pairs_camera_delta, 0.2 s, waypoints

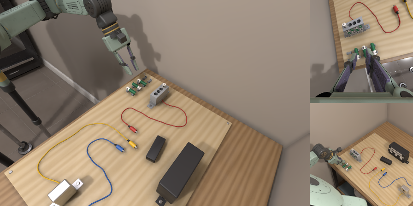R -95 -142 686, 39 77 50, -79 56 -25, 23. Base. Camera 530, 9 -64 -76

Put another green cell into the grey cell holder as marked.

position x=-11 y=+5 z=+13 rotation rx=-7.3 ry=-14.0 rz=-4.8 | base forward=+0 left=+0 turn_left=+0.0
